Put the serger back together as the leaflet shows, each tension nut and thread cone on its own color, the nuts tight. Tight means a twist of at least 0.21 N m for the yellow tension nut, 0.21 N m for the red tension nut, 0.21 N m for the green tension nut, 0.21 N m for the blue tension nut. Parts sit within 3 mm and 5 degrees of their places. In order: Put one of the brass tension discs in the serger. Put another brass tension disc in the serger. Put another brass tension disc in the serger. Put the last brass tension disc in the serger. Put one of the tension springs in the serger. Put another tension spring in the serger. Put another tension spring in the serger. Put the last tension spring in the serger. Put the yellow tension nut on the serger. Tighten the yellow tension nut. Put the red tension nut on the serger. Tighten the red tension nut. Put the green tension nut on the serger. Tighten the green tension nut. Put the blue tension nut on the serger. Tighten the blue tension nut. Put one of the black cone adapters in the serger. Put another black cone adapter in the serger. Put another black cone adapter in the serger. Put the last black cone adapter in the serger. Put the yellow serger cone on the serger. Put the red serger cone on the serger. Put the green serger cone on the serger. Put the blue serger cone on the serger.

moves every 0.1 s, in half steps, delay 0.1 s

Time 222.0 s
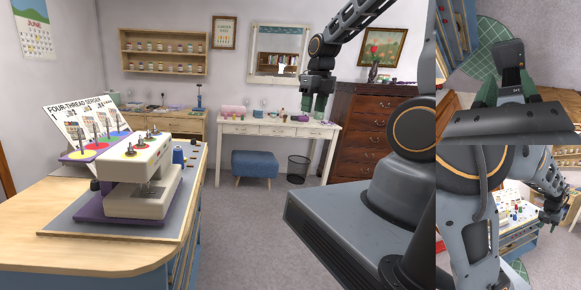C519 R581529428502600499596499527044e592444352

B537498415
B538497411
R494502503 B539497410
B539497411
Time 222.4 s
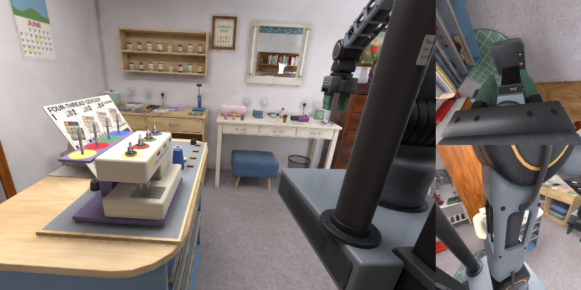C519 R610529445499600499600501504044e596444365

B538497413
B536497415
B533497421
B529498429
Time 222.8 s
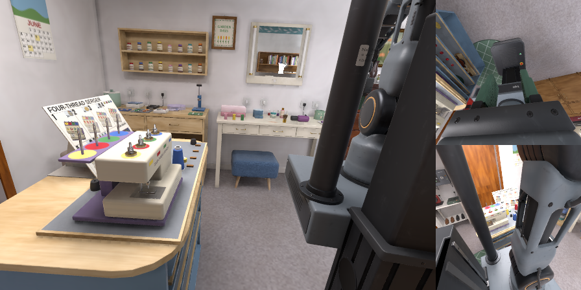C519 R630528453500600500598500482044e601443376

B526498438
B522498449
R505504503500500500500 B517498460
B511499476
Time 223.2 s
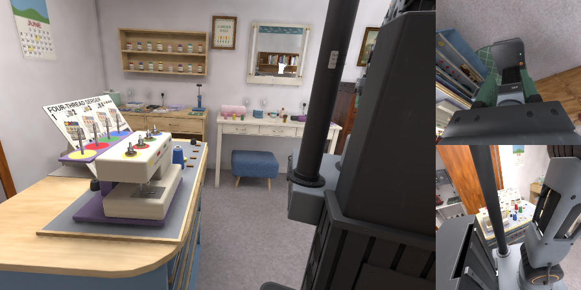C519 R649530460500600499594499465044e609443388

B505499490
R505494481 B502499501
B503499509
B505499516
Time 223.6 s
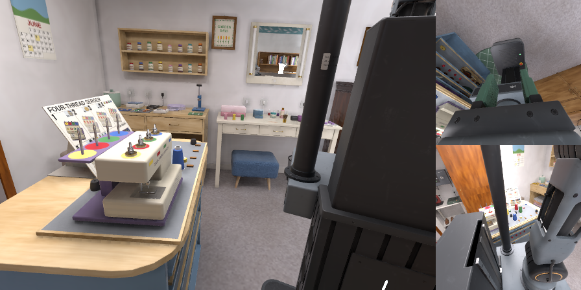C519 R651528458500600500593500464044e609443388

B506499521
R497500496 B508499527
B510499533
B512499538
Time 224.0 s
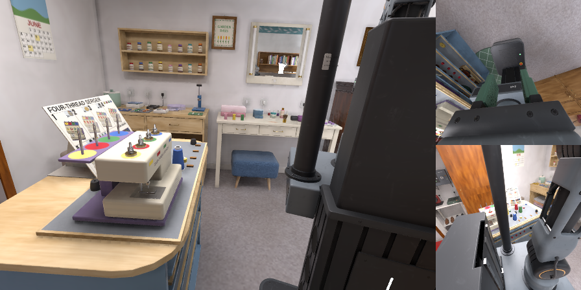C519 R647528464500600500595500469044e609443390

B513500544
R497500496 B515500550
B517500555
B519500559
